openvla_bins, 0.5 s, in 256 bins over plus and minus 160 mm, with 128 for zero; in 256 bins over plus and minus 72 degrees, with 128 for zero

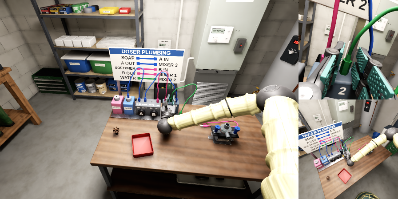R 145 -1 961, 25 -64 72, 97 16 -19, 24. Camera 729, 0 -78 -63

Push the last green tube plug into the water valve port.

126 158 93 124 118 126 94
